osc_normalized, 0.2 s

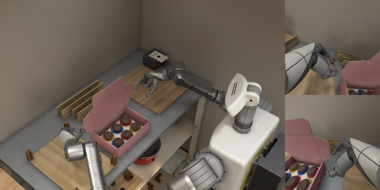R 692 -202 168, 10 67 -74, 99 -3 11, 36, tips 13 14 134, 16 87 136, 7 47 80, -11 43 71. L 738 250 184, 22 -80 -56, -97 -26 -1, 14, tips 15 -29 134, 17 -72 135, 7 -47 80, -11 -44 71. Base. Camera -221 997 1501, 45 -59 -67, -78 -63 4

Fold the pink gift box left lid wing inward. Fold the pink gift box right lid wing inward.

[0.178, -0.042, 0.024, 0.215, 0.054, -0.171, 0.29, 0.000, 0.000, 0.000, 0.000, 0.000, 0.000, 0.000, 0.000, 0.000, 0.000, 0.000, 0.000, 0.021, -0.043, -0.021, 0.000, 0.000, 0.000, 0.72, 0.000, 0.000, 0.000, 0.000, 0.000, 0.000, 0.000, 0.000, 0.000, 0.000, 0.000, 0.000, 0.000, 0.000, 0.000]
